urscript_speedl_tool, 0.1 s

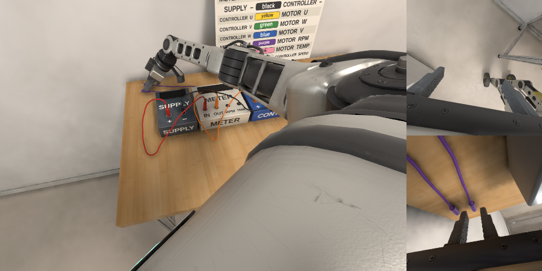R -231 443 573, -64 77 2, -4 -1 -100, 24. L -487 263 -177, -11 98 17, 83 0 56, 110. Base. Head -43 54. Camera 479, 0 81 58, 100 0 0

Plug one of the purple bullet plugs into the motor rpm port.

speedl(in_tool([0.018, 0.003, 0.060, 0.00, 0.00, 0.00]), a=5) # right
rq_move(200) # right
speedl(in_tool([0.000, 0.000, 0.000, 0.00, 0.00, 0.00]), a=5) # left
rq_move(0) # left
set_base([0.000, 0.000, 0.00])
set_head([0.00, 0.00])
